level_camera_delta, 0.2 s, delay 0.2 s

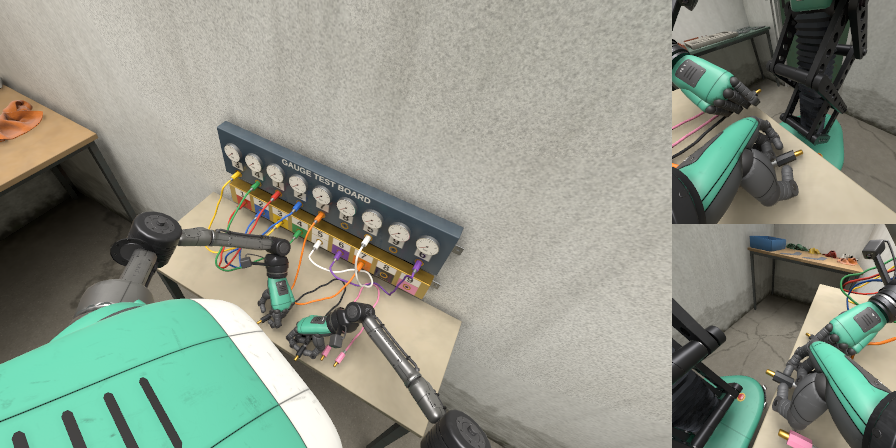R -15 939 308, -21 88 -43, -89 0 45, 3, tips 19 34 105, 18 60 107, 7 45 63, -10 43 56, -22 42 51. L -125 961 414, -38 89 -25, -56 0 83, 15, tips 17 -26 106, 17 -68 107, 6 -43 74, -10 -40 66, -22 -39 60. Base. Camera 967, 7 77 63, 100 -8 0

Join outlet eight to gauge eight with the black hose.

R500499500500500500497t500508496i502491495m500500500r500500500l500500500 L500512499499501501500t500500500i500500500m500500500r500499500l501500499 B500500500
